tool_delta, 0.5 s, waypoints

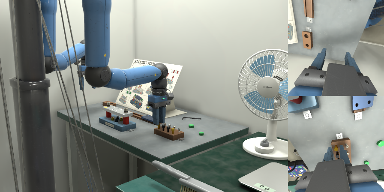R 65 450 1442, 0 100 0, 77 0 64, 26. L -311 369 1812, 0 100 0, -77 0 -64, 63. Base. Camera 511, 0 23 97, 100 0 0

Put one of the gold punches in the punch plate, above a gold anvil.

R499500509500500500474 L500500500501500499500 B500500500
